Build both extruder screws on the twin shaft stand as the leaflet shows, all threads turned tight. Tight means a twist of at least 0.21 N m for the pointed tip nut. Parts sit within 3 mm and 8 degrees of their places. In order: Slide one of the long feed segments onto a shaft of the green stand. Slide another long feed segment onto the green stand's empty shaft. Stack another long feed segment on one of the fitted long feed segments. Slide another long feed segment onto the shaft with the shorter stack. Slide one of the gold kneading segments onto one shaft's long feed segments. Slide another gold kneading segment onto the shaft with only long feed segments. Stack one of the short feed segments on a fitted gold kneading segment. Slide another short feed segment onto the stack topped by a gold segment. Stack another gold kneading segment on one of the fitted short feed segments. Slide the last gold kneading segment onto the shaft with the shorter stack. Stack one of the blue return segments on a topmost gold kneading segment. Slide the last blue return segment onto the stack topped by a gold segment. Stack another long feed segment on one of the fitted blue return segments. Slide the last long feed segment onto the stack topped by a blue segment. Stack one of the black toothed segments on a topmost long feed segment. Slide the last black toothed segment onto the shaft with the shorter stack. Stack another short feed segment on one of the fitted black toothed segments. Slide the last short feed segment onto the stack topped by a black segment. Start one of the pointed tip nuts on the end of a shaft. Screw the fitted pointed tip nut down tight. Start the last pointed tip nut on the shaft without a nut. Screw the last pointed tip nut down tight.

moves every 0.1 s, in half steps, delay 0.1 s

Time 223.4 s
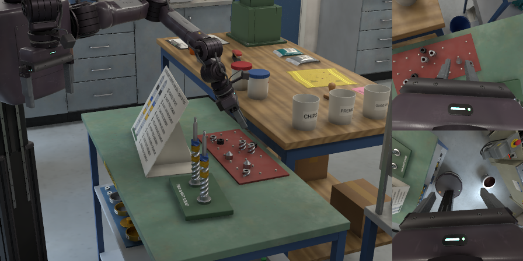C523 R414616568500600500443500418110e338541560 L541690703550587499498501400034e460598755

L528558571498528499500
L526554570498528499500
L523544561498524499500
L517532549500520500500
L511522532500514500500
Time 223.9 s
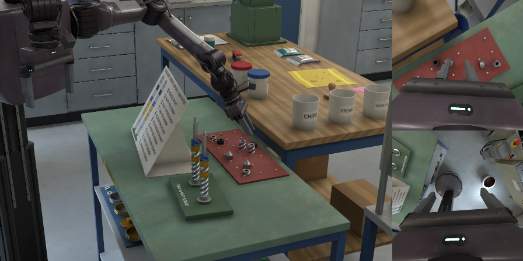C523 R414616568500600500443500418110e338541560 L549706724548586487473500404034e459601757

L506512519500508500500e508510489
hold
hold
hold
hold
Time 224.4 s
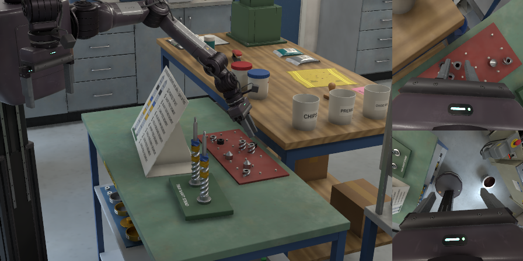C523 R414616568500600500443500418110e337541560 L551710729547587483466500406034e460602755

hold
hold
L497498498
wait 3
L497516498
L497534498
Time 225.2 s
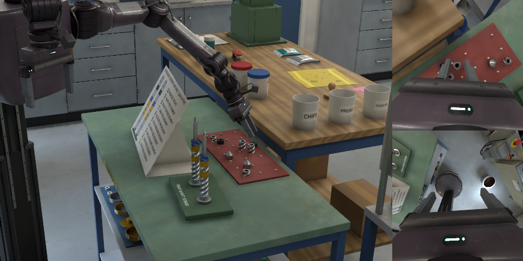C523 R414616568500600500443500418110e337541560 L551710728547587484467500406034e460602755

L497544498
L497544500
L497540500
L496532499e510526483
L496518499
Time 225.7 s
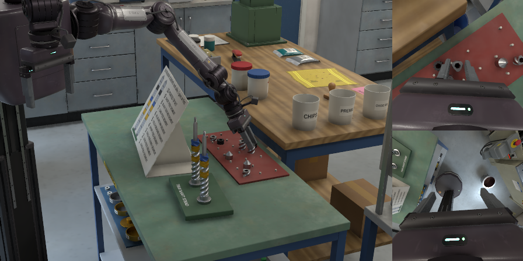C523 R414616568500600500443500418110e338541560 L551722728547587483466500406034e465606749

hold
hold
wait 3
L497496500500500500485
hold
hold
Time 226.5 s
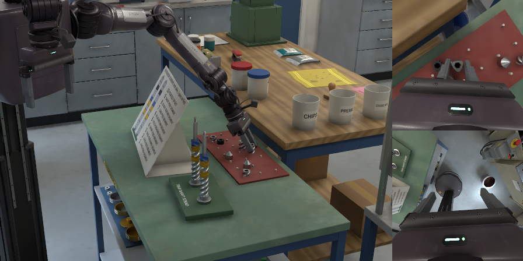C523 R414616568500600500443500418110e338541560 L551724728547587484467500406034e465608748

hold
hold
hold
L498486499
L497464498
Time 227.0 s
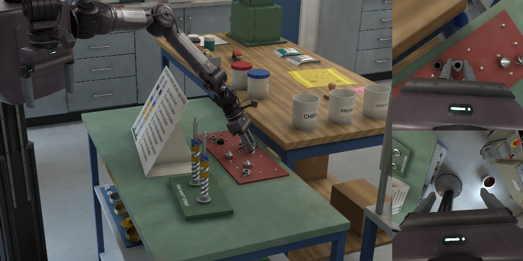C523 R414616568500600500443500418110e337541560 L551724728547587484467500406027e465608748

L497442498498500499490
L496424495
L492424484500502500500
L489434468
L485440448500504500500
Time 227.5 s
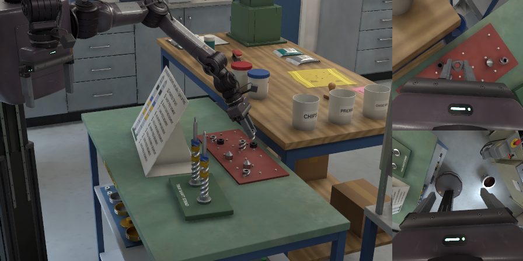C523 R413616568500600500443500418110e337541560 L550707726547586483466500406026e459602756

L480438432
L475434424500504500500
L472432422500504500500
L468434421500504500500
L467438423500504500500
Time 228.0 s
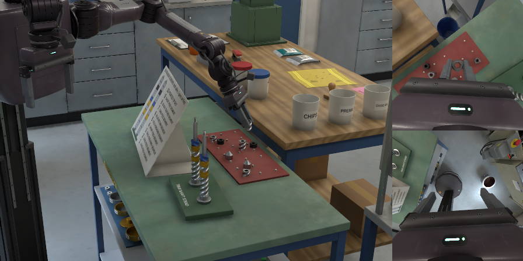C523 R414616568500600500443500418110e338541560 L544690707547586481463500407026e455600760

L463440420500504500500
L459440420500506500500
L455444422
L449446423500504500500
L444448424500506500500
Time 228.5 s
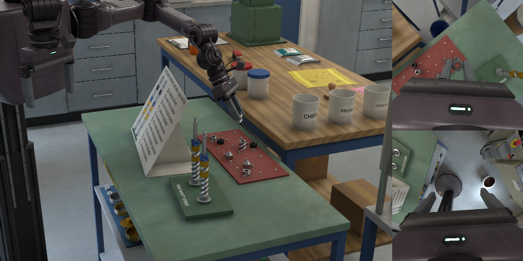C523 R414616568500600500443500418110e338541560 L533674685546586480459500409026e457599759

L440452426
L435456429499504502500e530488472
L430460433500504503500e529484466
L431466439500504500500e529488469
L434474448500504500500e528486468
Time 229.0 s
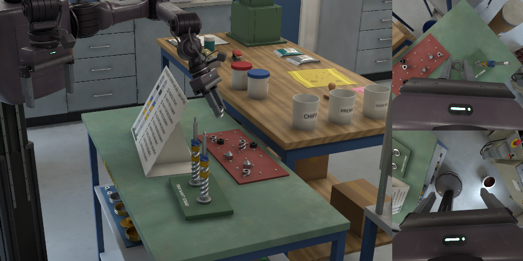C523 R414616568500600500443500418110e338541560 L516662666545587478455500411026e463596753

L444480461500504500500e520488475
L458484473
L473492486
L488496496
L496498499
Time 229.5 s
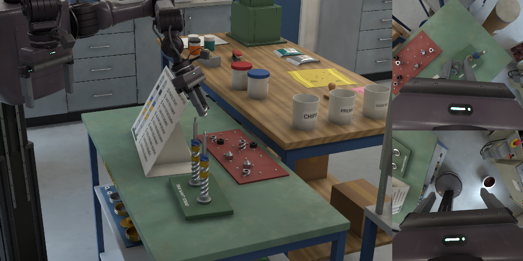C523 R413616568500600500443500418110e338541560 L505659658545586477453500412026e467594747

hold
hold
L488498504
L479498509
L475498512
L478498511
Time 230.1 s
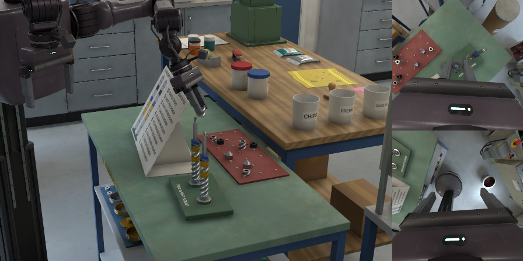C523 R414616568500600500443500418110e338541560 L503659659544586477453500412026e466594748

L481502509
L487506505
L493510503
L497512500
L497514500
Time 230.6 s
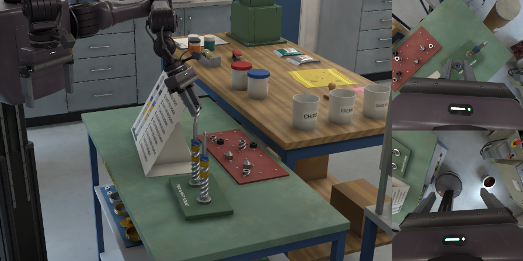C523 R414616568500600500443500418110e338541560 L499660661544586477453500412026e465595750

L497516500
L497520500
L497522500
L497524500
L497530500
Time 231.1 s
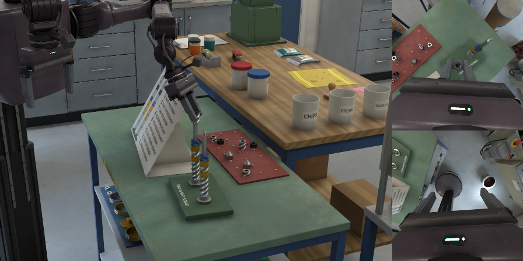C523 R414616568500600500443500418110e338541560 L500666661544587477453500412026e465596750

L498544499
L498552499
L498544499
L498530499
L498518499
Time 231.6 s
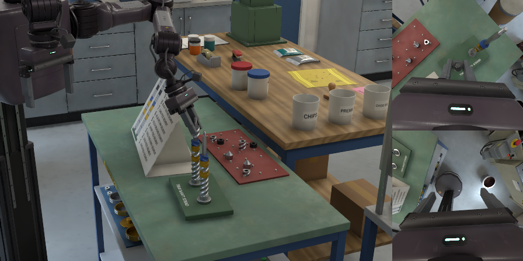C523 R414616568500600500443500418110e338541560 L500678661544587477453500412026e465599750

L498512499
hold
hold
hold
L498498499
hold
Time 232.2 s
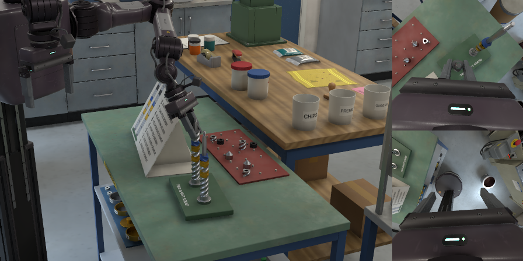C523 R414616568500600500443500418110e338541560 L500681661544587477453500412026e466599749

hold
hold
L497498500
hold
hold
hold
L497498500500500500510
L497498500500500500508
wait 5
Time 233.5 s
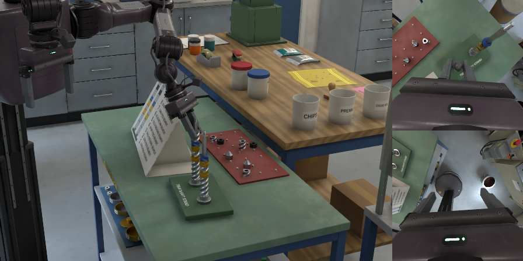C523 R414616568500600500443500418110e338541560 L500680661544587477453500412027e465599750

hold
L498494499
L498474499
L498448499
L497420500
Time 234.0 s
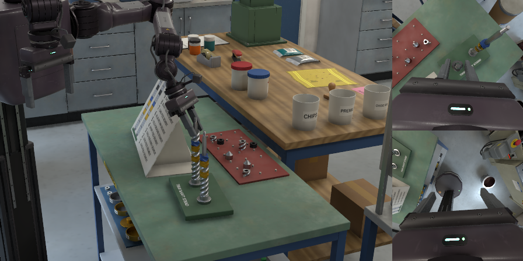C523 R414616568500600500443500418110e338541560 L500677661544587477453500412034e465599750

L496406502
L503414507500498500500
L514432515500494500500
L530458531500488500500
L546482550502482501500
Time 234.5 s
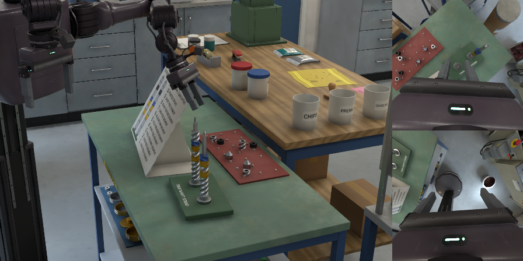C523 R413616568500600500443500418110e338541560 L502656663545586477456500410034e464595751

L560498567500474500500
L567510579500470500500
L565524585501468498500
L559534586501468498500
L553544584500468500500
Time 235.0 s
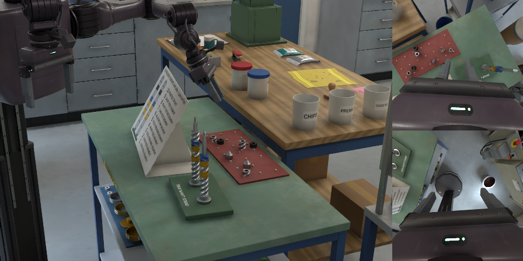C523 R414616568500600500443500418110e338541560 L519659683549587490481500402034e458597757

L550552582500468500500
L544560580501470498500
L538564578501470498500
L533568577500470497500
L530570575500470497500
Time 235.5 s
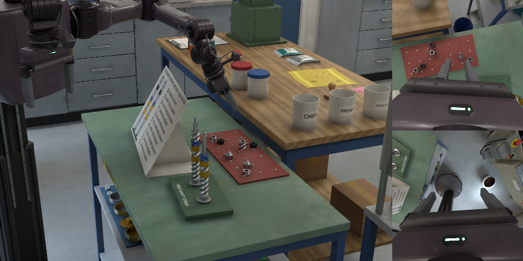C523 R414616568500600500443500418110e338541560 L533675706549587505510500401034e455598760

L527572573500472500500
L524576571500472500500
L519578570501470498500
L516576568501470498500
L512568562498474499500e528508474
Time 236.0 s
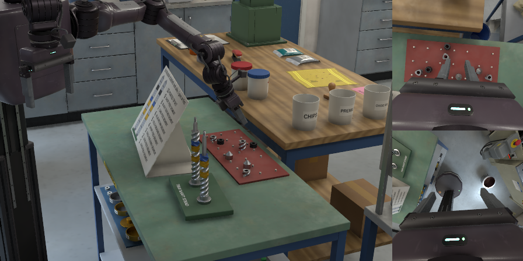C523 R414616568500600500443500418110e338541560 L541697726546587519538501407034e458600758

L509558553498478499500
L508540537500482497500
L500528524500488500500
L499510512500494500500
hold
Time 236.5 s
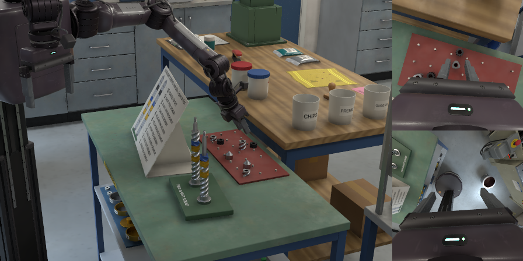C523 R414616568500600500443500418110e338541560 L543710738542587526553500415034e463603752

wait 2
L496500499
L496518499
L497536500
L497544500
L496544499
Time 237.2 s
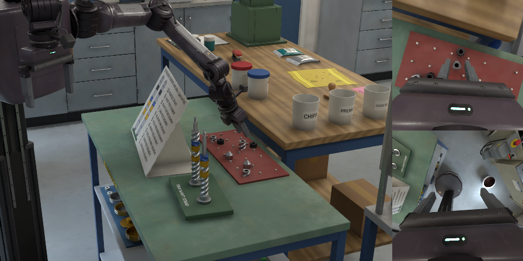C523 R414616568500600500443500418110e338541560 L543714738542587527553500415034e464604750

L496540499
L496532499
L496516499
hold
hold
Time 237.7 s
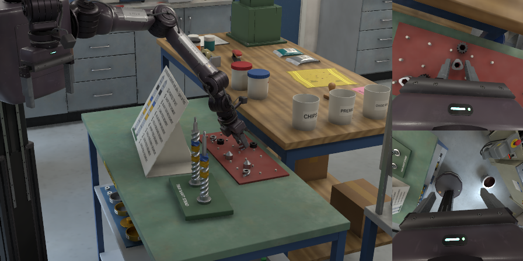C523 R414616568500600500443500418110e338541560 L543724738542587527553500415034e467609746

hold
hold
L497498500500500500485
hold
hold
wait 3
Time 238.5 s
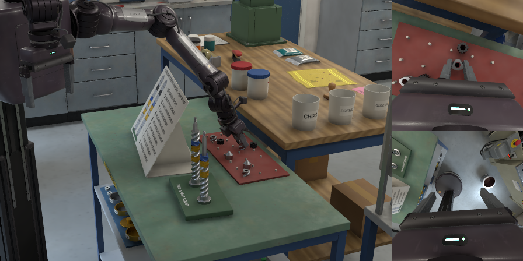C523 R414616568500600500443500418110e338541560 L543724738542587527553500415027e467609746

L498484499
L498462499
L497440498500500500490
L496424492
L496424478
